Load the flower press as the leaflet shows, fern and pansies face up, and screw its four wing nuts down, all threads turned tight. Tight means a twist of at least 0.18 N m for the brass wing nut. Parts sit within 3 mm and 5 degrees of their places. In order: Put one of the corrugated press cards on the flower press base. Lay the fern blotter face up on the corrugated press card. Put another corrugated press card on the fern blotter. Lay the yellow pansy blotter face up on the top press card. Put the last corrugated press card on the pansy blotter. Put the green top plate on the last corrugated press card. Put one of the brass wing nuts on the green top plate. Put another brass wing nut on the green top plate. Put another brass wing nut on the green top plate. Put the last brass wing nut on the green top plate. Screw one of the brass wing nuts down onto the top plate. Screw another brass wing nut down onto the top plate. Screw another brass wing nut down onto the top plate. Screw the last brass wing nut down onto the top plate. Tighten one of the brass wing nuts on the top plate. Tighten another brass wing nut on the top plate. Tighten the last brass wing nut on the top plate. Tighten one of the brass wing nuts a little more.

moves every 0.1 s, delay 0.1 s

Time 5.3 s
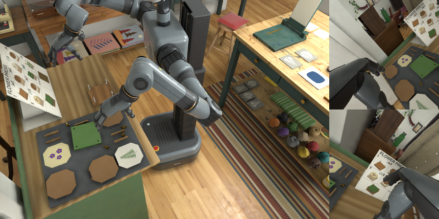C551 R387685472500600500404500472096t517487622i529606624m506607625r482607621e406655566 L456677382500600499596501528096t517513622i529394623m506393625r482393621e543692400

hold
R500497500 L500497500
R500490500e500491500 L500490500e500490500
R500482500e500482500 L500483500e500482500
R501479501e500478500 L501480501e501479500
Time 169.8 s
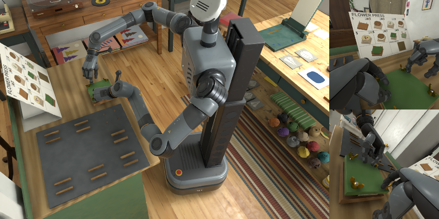C551 R398747504493596473477472407034t517510624i526577624m506544575r487541567e480685575 L414744474478580555596508526003t517467624i525439624m506456575r487459566e497720378

R487502486i500505501
R484502491i500506500
R482502497i500506500
R482502504i500506500
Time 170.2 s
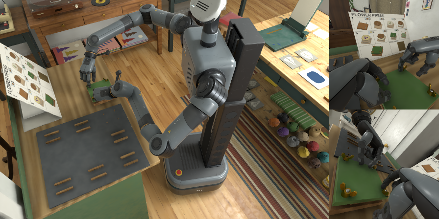C551 R395748498493596473477472407035t517510624i527580625m506544575r487541567e477687571 L414744474478580555596509526003t517467623i525439624m506456575r487459566e497720378

R484502509
R489502514e498499498
R494502516i500499500e501496502 Lt489513501
R500502516i500497500
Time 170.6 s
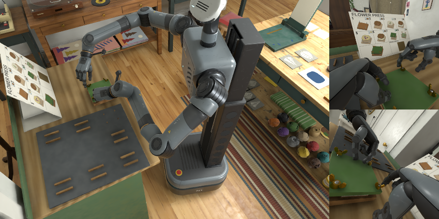C551 R390748501493596473477472407039t517510624i527587625m506544575r487541567e474688568 L414744474478580555596508527004t517468623i525439624m506456575r487459566e497720378

R505502514i499495500
R510502510i499494500
R514502504i499493500
R514502498i499494500
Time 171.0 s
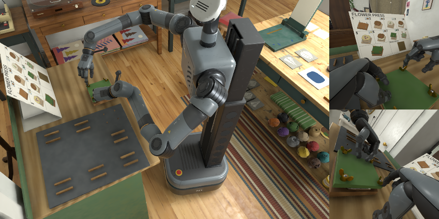C551 R392747506493596473477472407039t517510623i527586625m506544575r487541567e477686572 L414745474478580555596508527004t517468623i525439624m506456575r487459566e498720378

R512503492
R506503487 Lt488512501
R500502486
R498502490i500503500
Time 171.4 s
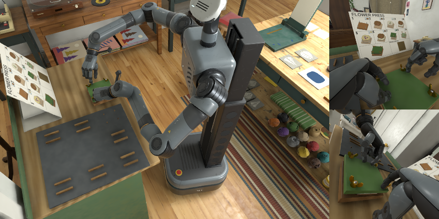C551 R397748504493596473477472407035t517510623i526578625m506544575r487541567e480685575 L414745474478580555596508526004t517468623i525439624m506456575r487459566e497720378

R497502495i500505500
Ri500506500 Lt489512502
Ri500507500
hold
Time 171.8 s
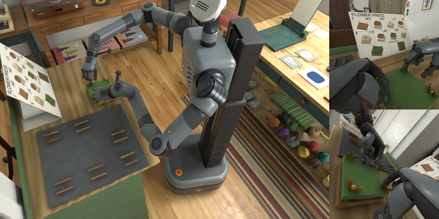C551 R397748502493596473477472407034t517510624i526578625m506544575r487541567e479685574 L414744474478580555596508526003t517467623i525439624m506456575r487459566e497720378

Ri501507500
Ri501507500
Ri501508500
Lt489513500
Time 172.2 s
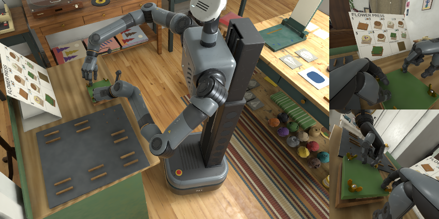C551 R397748502493596473477472407035t517510624i527580625m506544575r487541567e479685574 L414744474478580555596509526003t517467624i525439624m506456575r487459566e497720378

Ri501508500
Ri501508500 Lt489514500
Ri501509500
hold
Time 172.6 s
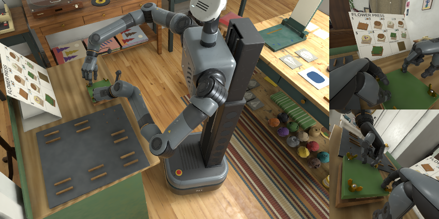C551 R397748502493596473477472407036t517510624i527581625m506544575r487541567e479685574 L414744474478580555596508526003t517467623i525439624m506456575r487459566e497720378

hold
Ri501508500
hold
L498502500500500500500
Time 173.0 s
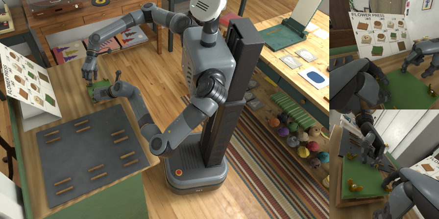C551 R397748502493596473477472407037t517510623i527583625m506544575r487541567e479685574 L414744474478580555596508527004t517468623i525439624m506456575r487459566e497720378

hold
Ri500505500
Ri500503500 Lt495508500
Lt496507501
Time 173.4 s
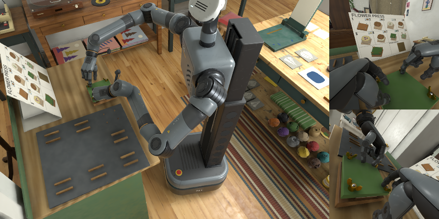C551 R397748502493596473477472407038t517510623i527586625m506544575r487541567e479686574 L413743474478580556596508527009t512473624i525439624m506456575r487459566e497720378

Ri500501500 L500500499500500500500t497506501
Lt498505501
Ri500501500 Lt500503500
Ri500499500 L500502500t502500500
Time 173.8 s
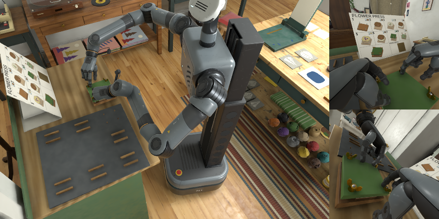C551 R397748501493596473477472407038t517510623i527586625m506544575r487541567e479686574 L413743474477580556596508527011t511475625i525439624m506456575r487459566e497720378

Lt503498500
Ri500498499 L500500500t503497500
Lt503496499
Ri500498500 Lt503495499
Lt502496499
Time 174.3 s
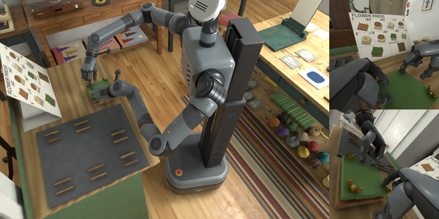C551 R397748501493596473477472407038t517510623i527584625m506544575r487541567e479685574 L413743474478580556596508527010t514474625i525439624m506456575r487459566e497720378

Rt500499500 Lt501499500i500498501
R500498502t500505500i499494500 Lt501506500i501492501
R500495504t500511500i499488500 Lt501512500i501487500
R500490504 L501502500498500499500t501516500i502483500
R501484502t500509500i499488500 L503505501497500499500t500515500i501485500
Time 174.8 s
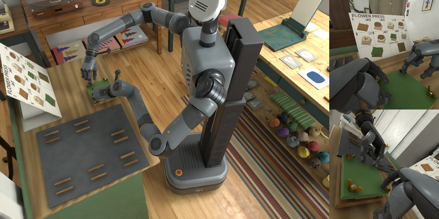C551 R397747502493596473477472407031t517513624i526578625m506544575r487541567e479685574 L413743474477580556596509527014t517475624i525433625m506456575r487459566e497720378

R501479500500502498500t500508500i499488500 L503500501
R502477498500505494500t500508500i499494500 L501491500t499507500
R503482495499513485500t500510500i499494500 L500484500t499506500
R506492492496524473500t500504499i499493498m500500499 L501481500t500505500
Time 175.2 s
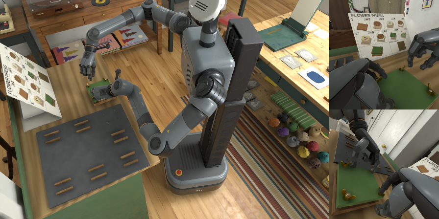C551 R397739502496596473473473408013t517524624i525564625m506544575r487541567e480681576 L414743474478582554596508526034t517488624i527418625m506456575r487459566e497719379

R508500491492531467500t501514495i498481493m500500497r500500498e501488502 L505486500495504500500t500501500
R509503492488532466500t500502500i500499500m500500499r500499500e503491503 L512492501487512502500
R507508494489525474500t501506499i500496499r500500499 L521497503478521505500e488473489
R504515497493514486500t501511497i499492497m500500498r500500498 L528498504471527508500e488469488
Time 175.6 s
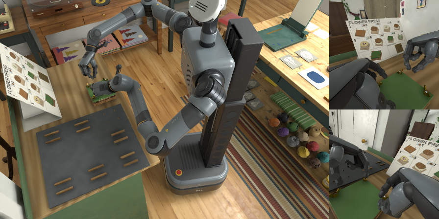C551 R401737498524588459430486430000t517536621i524551621m506544573r487540566e481676576 L416737474481586548598511518038t517491624i527418625m506456575r487459566e494715377

R503519498497506495500t500496501i500505501m500500501r500500501 L529499503471528511500e490471490
R501519499t499495502i501509503 L527500502475526513500e494476490
R501517501500500500500i501510503 L521503502483519511500
R502515501t500497501m500500501 L513508501491511506500
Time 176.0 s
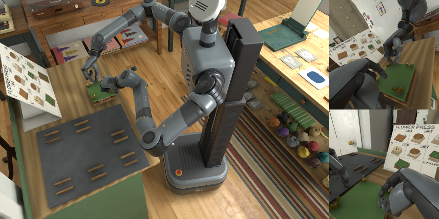C551 R402744497529582450420492441000t517534622i524556624m506544574r487540566e481679576 L428737474479596517593525472037t517491624i527418625m506456575r487459566e490703372

R502514501 L506508500496505502500
R504518501 L501505500
R504518500t496496501
R503517498t494493502
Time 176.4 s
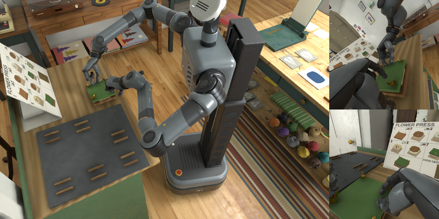C551 R403747498528582449420491441000t522537622i525561625m506544575r487540567e481681576 L432739474474596511588528461037t517491624i527418625m506456575r487459566e490702372

Rt492491503 L497501499
Rt490489503
Rt489488503
R502516497t488487503 L497501499
Rt487486503
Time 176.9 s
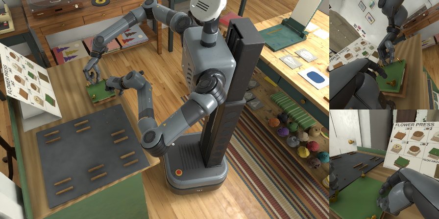C551 R403747498528581449420491441000t522538622i525561625m506544575r487540567e481681576 L432739474475596511588528461037t517491624i527418625m506456575r487459566e490703372

Rt487485503 L495502499
Rt486484503 L494503499
R503518499t486484503 L494503500
R503519500t486484502
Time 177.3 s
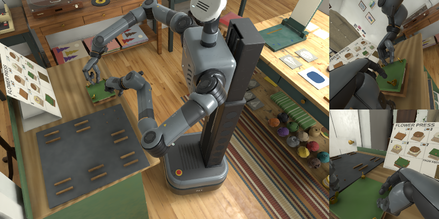C551 R403746498528581449420491441000t519536623i525561625m506544575r487540567e481681576 L431739474475596511588528461037t517491624i527418625m506456575r487459566e490703371

Rt486483502
Rt485482501
R503519500t485481501 L498503503
R503518501t484481501 L502507510
R503517502t485480501 L505512515
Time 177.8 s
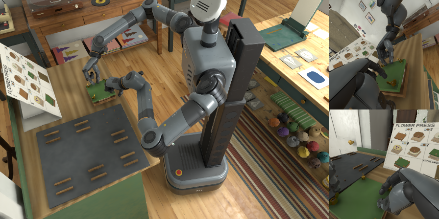C551 R403746498528581449420491441001t518535623i525561625m506544575r487540567e481681576 L431739474475596511588528461037t517491624i527418625m506456575r487459566e490703372

L503517511
Rt485480500 L501517504
R503517502t486480500 L505511501
Rt486480500 L510505498
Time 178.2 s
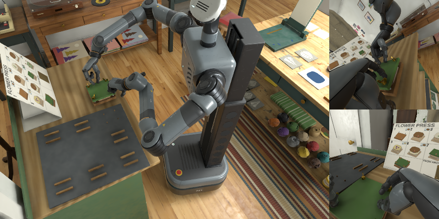C551 R403746498528581449420491441002t517534624i525561625m506544575r487540567e481681576 L434745478475596511588528461037t517491624i527418625m506456575r487459566e490707375

Rt486480500 L510502493e506498491
Rt486480500 L507501489
L501501486
L495501485i499504500
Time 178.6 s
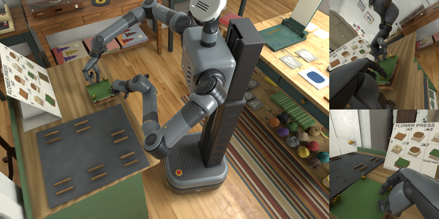C551 R403746497528581449420491441003t516533623i525561625m506544575r487540567e481680576 L439746475475596511588528461039t517491624i527415625m506456575r487459566e493707372

Rt487479501 L488502486
L483502490i500503500
L480502496i500501499
Rt487478501 L481501503
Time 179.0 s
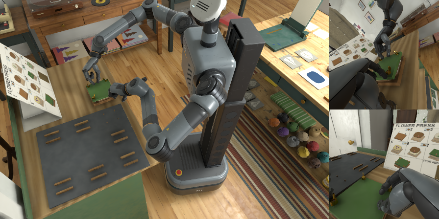C551 R403745497528581449420491441003t516533623i525561625m506544575r487540567e481681576 L435746470475596511588528460036t517491624i527420625m506456575r487459566e495706368

L484501510i500497500
L488502514
Rt488478501 L494502517i500494501e490501513
L500501517i500495500e492502512
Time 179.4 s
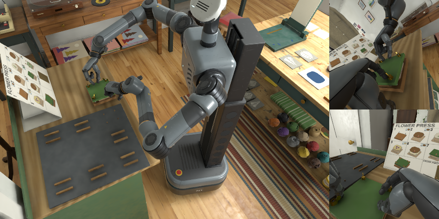C551 R403745497528581449420491441003t516532623i525561625m506544575r487540567e481680576 L430746474475596511588528461036t517490624i527420625m506456575r487459566e492706372

Rt488479501 L506501515e495503509
L511501511i500497500e499504505
L514501505i500499500e502503499
L514502498
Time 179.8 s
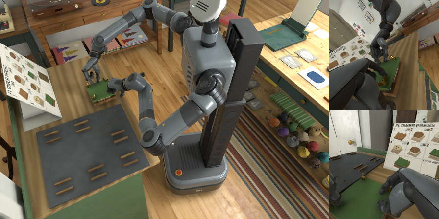C551 R403745497528581449420491441003t517532623i525561625m506544575r487540567e481681576 L433746478475596511588528461039t517490624i527415625m506456575r487459566e490707376

L511502492i500503500
L507502488i499504500
Rt488480501 L501502485i499506500
Rt488480502 L495502485i499507500
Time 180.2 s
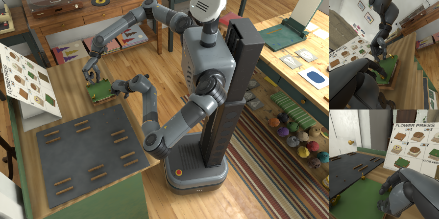C551 R403745498528581449420491441003t517532623i525561625m506544575r487540567e481681576 L439746475475596512588528461040t517491624i527413625m506456575r487459566e492707372

L488502486
L483501490i499504500
L480502495
R503518502 L480502502i500499500e493496505
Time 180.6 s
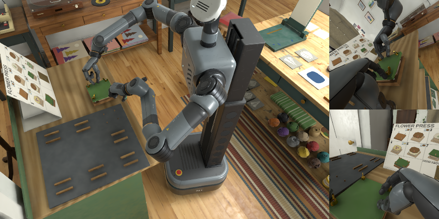C551 R403745498528581449420491441002t517533624i525561625m506544575r487540567e481681576 L435746470475596511588528460035t517491624i526421625m506456575r487459566e495706368

Rt489479500 L484502509i500497500e490497510
L488502514i500496500
L494501517i500495500
Rt489480500 L501501517i500494500
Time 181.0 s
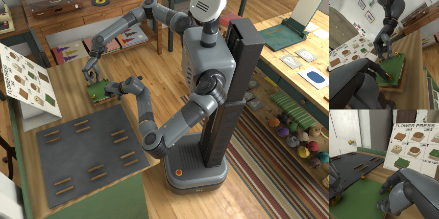C551 R402745498528582449420491441004t517532624i525561625m506544575r487540567e481681576 L430746474475596511588528461035t517490624i526421625m506456575r487459566e491705372

L507501514
L511501510i500497500
Rt489481501 L514502505
Rt489482501 L514502499
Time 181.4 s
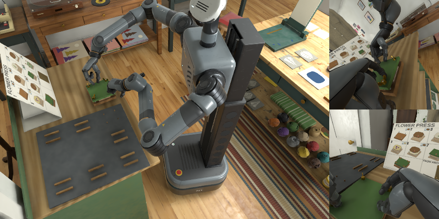C551 R402746497528581449420491441004t517531623i525561625m506544575r487540567e481681576 L433746478475596511588528461039t517490624i527414625m506456575r487459566e490707375

L511501492i500503500
Rt488482501 L507501487
L501501485i499505500e508494486
L495501485i499506500e506493487
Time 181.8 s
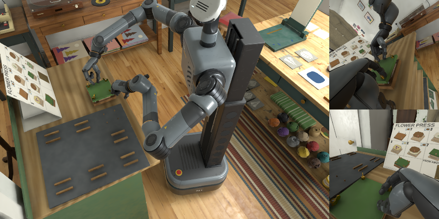C551 R403746498528581449420491441003t517532623i525561625m506544575r487540567e481681576 L439746475475596512588528461040t517491624i527413625m506456575r487459566e493708372

Rt488482502 L488502486i499506500e504493490
L483502490
L480502496
L481502502
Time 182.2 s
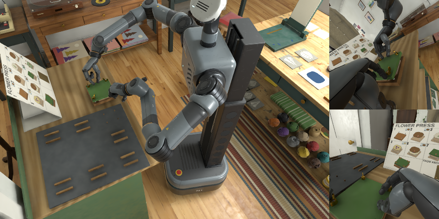C551 R403746498528582449420491441003t517533623i525561625m506544575r487540567e481681576 L435746470475596512588528460036t517491624i526421625m506456575r487459566e494705368

L484502509i500497500
L488502514
L494501516i500495500
L500501517i500495500
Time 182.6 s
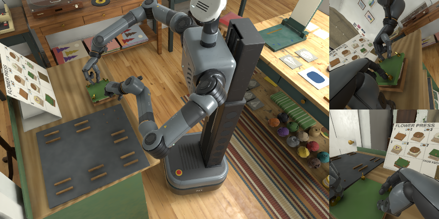C551 R403745498528582449420491441003t517532623i525561625m506544575r487540567e481681576 L430746474475596511588528461036t517490624i526421625m506456575r487459566e492705372

L507501514i500495500
Rt488483501 L511501510e498502504
L514502504e501501499
L514502499i500501500
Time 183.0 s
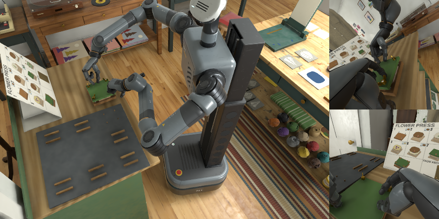C551 R403745498528581449420491441003t517532623i525561625m506544575r487540567e481681576 L434746478475596511588528461039t517490624i527414625m506456575r487459566e490707375

L511501492
L506501487i499505501
L500501485
L495501485i499507501
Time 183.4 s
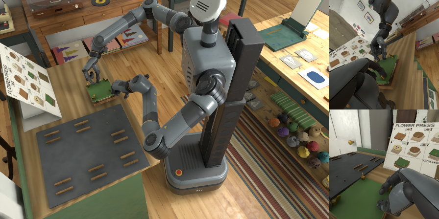C551 R403745498528581449420491441003t517533623i525561625m506544575r487540567e481681576 L439746475475596512588528460040t517491624i527413625m506456575r487459566e492707372

L488502485i499506500
L483502489i499505499
L480502495
Rt488482500 L481502502i500499500e493495505
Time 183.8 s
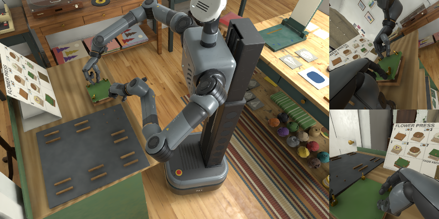C551 R403745498528582449420491441003t517533623i525561625m506544575r487540567e481681576 L435746470475596511588528460035t517490624i526422625m506456575r487459566e495706368

L484502510i500496500
L488502514i500495500
L494502517i500494500
L500501517i500494500
